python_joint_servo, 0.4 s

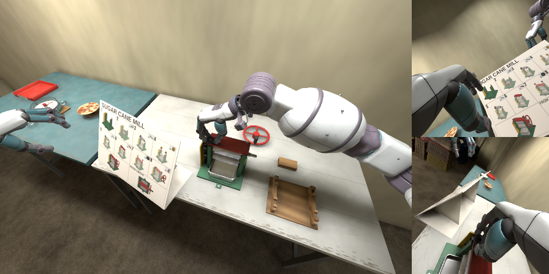R joints 75 44 -61 122 67 -68 10, 581 -18 203, 0 3 -100, 50 87 3, 17, tips 19 37 152, 34 76 155, 8 73 153. L joints 106 107 -102 117 151 -22 -73, 539 500 263, 45 -29 -85, -72 45 -53, 71, tips 21 -12 153, 34 -104 155, 9 -104 154. Torso joints 509. Base. Head 0 48. Camera 174 -1 658, 67 0 -74, 0 -100 0
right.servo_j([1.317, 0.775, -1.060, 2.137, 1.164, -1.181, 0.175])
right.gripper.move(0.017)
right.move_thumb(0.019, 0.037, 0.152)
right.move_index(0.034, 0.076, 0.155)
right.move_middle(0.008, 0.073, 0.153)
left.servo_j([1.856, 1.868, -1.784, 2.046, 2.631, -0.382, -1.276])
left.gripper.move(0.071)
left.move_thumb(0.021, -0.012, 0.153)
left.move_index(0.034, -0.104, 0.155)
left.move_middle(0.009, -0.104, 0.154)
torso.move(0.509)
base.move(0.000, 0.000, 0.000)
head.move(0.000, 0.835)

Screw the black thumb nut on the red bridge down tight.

right.servo_j([1.283, 0.677, -1.080, 2.267, 0.666, -1.563, 0.996])
right.gripper.move(0.002)
right.move_thumb(0.026, 0.067, 0.142)
right.move_index(0.031, 0.059, 0.149)
right.move_middle(0.008, 0.061, 0.147)
left.servo_j([1.855, 1.867, -1.781, 2.045, 2.629, -0.382, -1.273])
